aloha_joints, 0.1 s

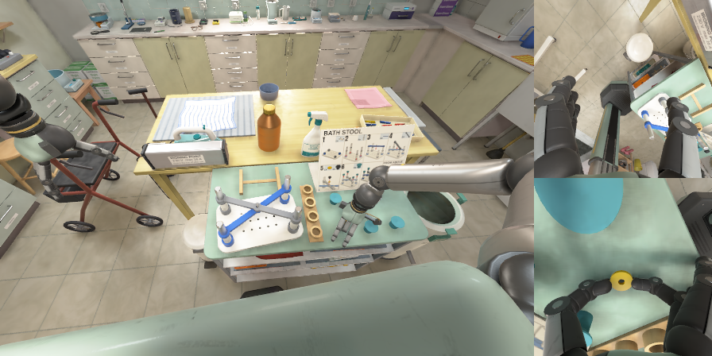R joints 76 65 -122 101 -47 -13 -18, 391 -398 2, 0 0 -100, -78 63 0, 25, tips 0 -24 128, 23 98 133, 0 19 129, -23 98 133. L joints 136 55 -137 96 -81 24 -107, 516 428 365, -1 0 -100, 65 -76 -1, 126, tips 0 76 145, 23 -74 147, 0 -74 147, -23 -74 147. Torso joints 846. Base. Camera 127 -12 764, 59 -10 -80, -16 -99 0
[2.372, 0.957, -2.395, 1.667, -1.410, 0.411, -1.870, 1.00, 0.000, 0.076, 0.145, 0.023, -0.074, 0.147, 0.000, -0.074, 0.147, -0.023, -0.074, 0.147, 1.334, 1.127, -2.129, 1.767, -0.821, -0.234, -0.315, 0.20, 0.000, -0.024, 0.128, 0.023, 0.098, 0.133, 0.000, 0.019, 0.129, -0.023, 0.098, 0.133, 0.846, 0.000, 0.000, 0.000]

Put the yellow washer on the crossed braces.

[2.372, 0.957, -2.395, 1.667, -1.410, 0.411, -1.871, 1.00, 0.000, 0.076, 0.145, 0.023, -0.074, 0.147, 0.000, -0.074, 0.147, -0.023, -0.074, 0.147, 1.351, 1.142, -2.122, 1.791, -0.844, -0.240, -0.307, 0.08, 0.000, -0.021, 0.127, 0.023, 0.091, 0.138, 0.000, 0.015, 0.128, -0.023, 0.092, 0.138, 0.846, 0.000, 0.000, 0.000]
